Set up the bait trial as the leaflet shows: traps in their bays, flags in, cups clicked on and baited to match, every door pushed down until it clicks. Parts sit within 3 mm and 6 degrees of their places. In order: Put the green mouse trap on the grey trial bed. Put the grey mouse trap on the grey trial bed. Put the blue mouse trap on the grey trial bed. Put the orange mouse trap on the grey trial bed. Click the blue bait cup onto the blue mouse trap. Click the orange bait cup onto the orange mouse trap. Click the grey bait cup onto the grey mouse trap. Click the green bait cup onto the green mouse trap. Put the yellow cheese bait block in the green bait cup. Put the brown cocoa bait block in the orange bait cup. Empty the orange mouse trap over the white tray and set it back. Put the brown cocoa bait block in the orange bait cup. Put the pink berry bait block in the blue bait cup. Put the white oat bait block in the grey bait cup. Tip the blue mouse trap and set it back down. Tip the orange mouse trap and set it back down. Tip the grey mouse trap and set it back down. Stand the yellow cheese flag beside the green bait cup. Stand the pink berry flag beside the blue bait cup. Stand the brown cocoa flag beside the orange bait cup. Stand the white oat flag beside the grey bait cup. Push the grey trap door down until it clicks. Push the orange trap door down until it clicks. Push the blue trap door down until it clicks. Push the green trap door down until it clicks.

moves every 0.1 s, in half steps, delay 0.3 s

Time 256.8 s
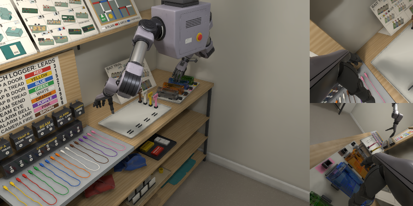C529 R545740791482598509455500411093t515494624i525600625m505604625r484604622l461598605e583663739 L421712624500600500568500427096t515512623i526395624m505394625r484394622l460398603e467632537

R500516498t500510500i499489500m500489500r501489500l502492500
R498508500t500507500i499489500m500489500r501489500l502492499
Ri500495500m500489500r501489500
Rt500501500i500499500m500501500r501493500
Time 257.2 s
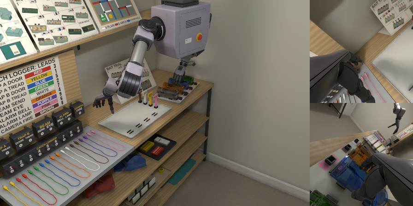C529 R545750791489599506455500411065t515508624i524586625m505591625r485591622l464585610e568661745 L421712624500600500568500427096t515512623i526395624m505394625r484394622l460398603e467632537

Rt501508500i500497500m500503500
Rt501514498i500493499m500502499
Rt501516498i499492499m500498500r500498499
Rt501516498i499489499m500496500
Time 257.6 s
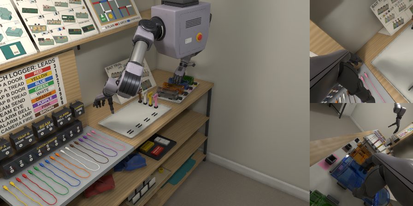C529 R544751791489599506455500411053t515512624i523580626m505581625r486578622l466577609e566660745 L421712624500600500568500427096t515512623i526395624m505394625r484394622l460398603e467632537

R500498498i499488499m500496500l500498500
R500486500
R500470500t501516498
R500450502l500499500
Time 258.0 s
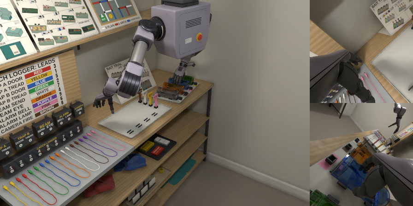C529 R544751791489599506455500411050t515515624i523580625m505581625r486579622l466577609e566660745 L421712624500600500568500427096t515512623i526395624m505394625r484394622l460398603e467632537

R502440500504498503500
R504436501512496510500
R507444497523496519500
R507452493526496523500
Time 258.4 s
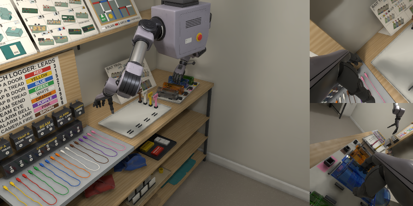C529 R544745791490599506455500411050t515515624i523579626m505580625r486579621l466576609e573663742 L421712624500600500568500427096t515512623i526395624m505394625r484394622l460398603e467632537

R505458493528494526500
R503462494530492526500
R505462495532494526500
R505462497530494526500
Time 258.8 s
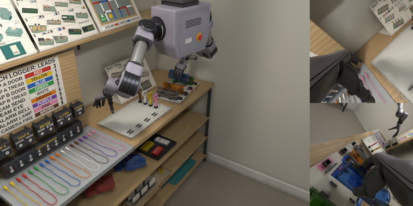C529 R545733791479596519457508410050t515515624i523579626m505580625r486579621l466576609e593662735 L421712624500600500568500427096t515512623i526395624m505394625r484394622l460398603e467632537

R507462497530494526500
R504464499530494526500
R505466497530494524500
R504468499528494524500
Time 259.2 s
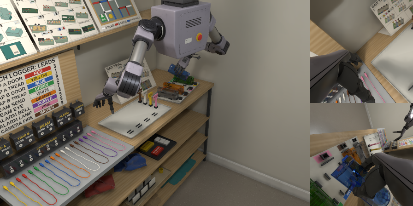C529 R545725790462585536459520411050t515515624i523579626m505580625r486579621l466576609e612654731 L421712624500600500568500427096t515512623i526395624m505394625r484394622l460398603e467632537

R504470501526494521500
R506476501521496516500
R504486501514498511500
R502492500507498505500
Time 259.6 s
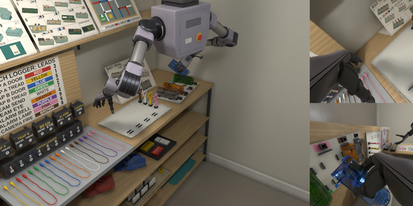C529 R545717790448569550458531414050t515515624i523579626m505580625r486579621l466576609e625640732 L421712624500600500568500427096t515512623i526395624m505394625r484394622l460398603e467632537

R500496502
hold
hold
hold
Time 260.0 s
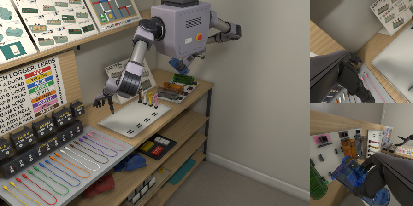C529 R545713790441558556457536417050t515515624i523579626m505580625r486579621l466576609e630631734 L421712624500600500568500427096t515512623i526395624m505394625r484394622l460398603e467632537

R479516461
R465526436
R488510475
R524480545
